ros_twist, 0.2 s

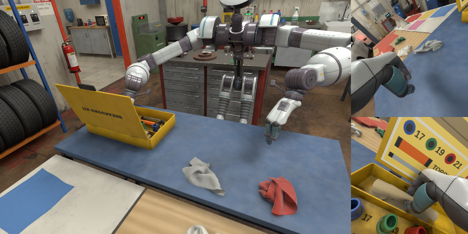R 865 -386 61, 8 1 -100, 100 -4 8, 12, tips 21 37 154, 31 69 155, 6 70 156. L 793 315 136, 0 0 -100, -95 31 0, 9, tips 21 -38 153, 23 -79 155, 9 -55 93. Base. Camera 1564 294 668, -76 -41 -51, -44 89 -7

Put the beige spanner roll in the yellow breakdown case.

right_twist: {linear: {x: 0.005, y: -0.001, z: -0.015}, angular: {x: 0.00, y: 0.00, z: 0.00}}
right_gripper: {position: 0.000}
right_thumb: {thumb_x: 0.000, thumb_y: 0.000, thumb_z: 0.000}
right_index: {index_x: 0.000, index_y: 0.000, index_z: 0.000}
right_middle: {middle_x: 0.000, middle_y: 0.000, middle_z: 0.000}
left_twist: {linear: {x: 0.000, y: 0.000, z: 0.000}, angular: {x: 0.00, y: 0.00, z: 0.00}}
left_gripper: {position: 0.009}
left_thumb: {thumb_x: 0.000, thumb_y: 0.000, thumb_z: 0.000}
left_index: {index_x: 0.000, index_y: 0.000, index_z: 0.000}
left_middle: {middle_x: 0.000, middle_y: 0.000, middle_z: 0.000}
cmd_vel: {linear: {x: 0.000, y: 0.000}, angular: {z: 0.00}}
